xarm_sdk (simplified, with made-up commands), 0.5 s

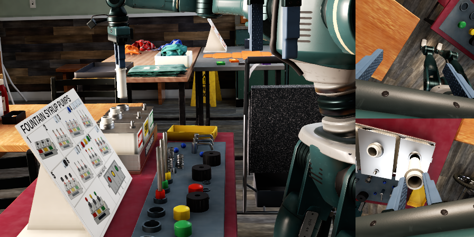R 396 -663 270, 0 0 -100, 9 -100 0, 29. L 321 340 409, 0 0 -100, 0 -100 0, 110. Base. Camera 679 1116 499, -25 -94 -23, -96 26 -3
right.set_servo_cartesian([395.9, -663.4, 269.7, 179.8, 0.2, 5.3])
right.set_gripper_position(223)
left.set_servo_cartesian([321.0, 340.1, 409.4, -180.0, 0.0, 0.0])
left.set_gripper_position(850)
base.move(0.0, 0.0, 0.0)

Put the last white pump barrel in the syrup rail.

right.set_servo_cartesian([396.5, -664.3, 232.7, 179.9, -0.5, 5.7])
right.set_gripper_position(4)
left.set_servo_cartesian([321.1, 340.4, 409.6, -180.0, 0.0, 0.0])
base.move(-0.2, -0.1, 0.0)
